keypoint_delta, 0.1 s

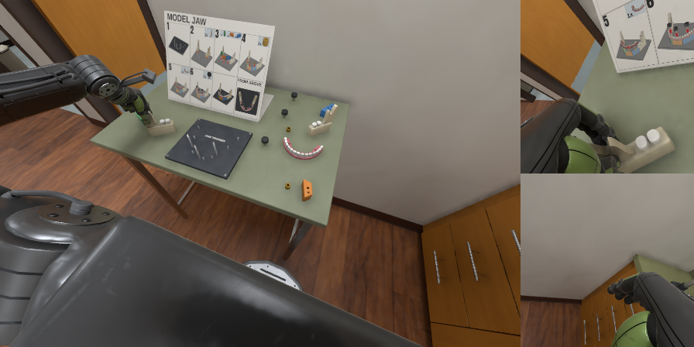R 502 181 179, 1 100 0, 79 -1 62, 96, tips 15 -12 123, 21 106 124, 4 106 125, -13 107 122, -28 104 102. L -383 406 500, 0 100 0, 35 0 -94, 6, tips 15 -37 124, 24 -58 126, 6 -59 125, -10 -40 59, -21 -40 53. Base. Head 22 56. Camera 1338, 0 83 56, 100 0 0

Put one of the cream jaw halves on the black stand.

R500500500 L492481499498500506504500495t503479491i497513495m500510495r500499499l500499498 B500500500
